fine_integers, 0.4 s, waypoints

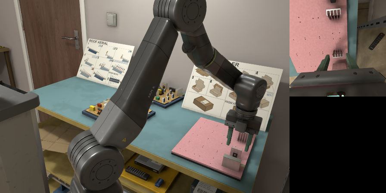R 499 -278 74, 0 0 -100, 1 -100 0, 53. Base. Camera -286 -362 568, 77 49 -41, 54 -84 3
49912,-27799,7446,-31399,-149,-1,5278,0,0,0

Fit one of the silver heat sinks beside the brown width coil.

49869,-27786,5051,-31397,-149,2,5278,2,8,0
